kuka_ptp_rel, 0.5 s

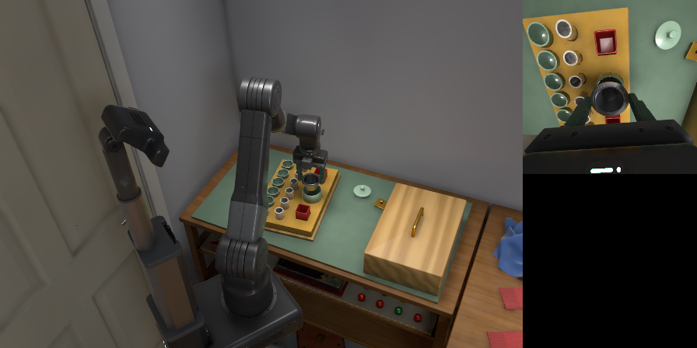R joints -43 44 86 0 50 4, 473 299 142, 0 0 -100, 63 -78 0, 69. Torso joints 493. Base. Camera -276 -917 1445, 31 68 -66, 87 -49 -9

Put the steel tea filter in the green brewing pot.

PTP_REL {A1 0.06, A2 1.34, A3 0.39, A4 0.00, A5 -1.73, A6 -0.06}
GRIP(61.1)
